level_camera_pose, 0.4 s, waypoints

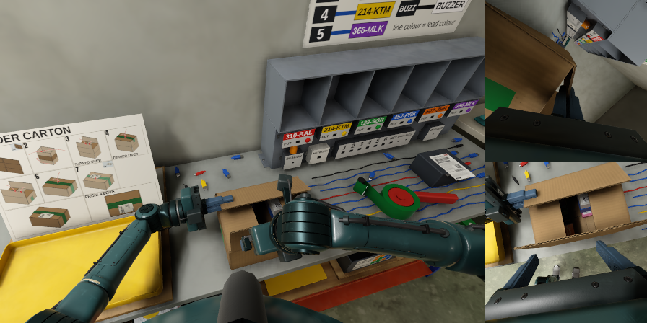R 62 475 255, -11 91 40, 96 0 27, 110. L -37 533 395, 97 0 26, -10 -93 34, 3. Base. Head 0 44. Camera 658, 0 70 72, 100 0 0
R515619314489591540596500527110 L491633349597500526490407534003 B500500500 E500500

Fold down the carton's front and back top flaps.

R513622324489591540596500527110 L491633349596500526491406533000
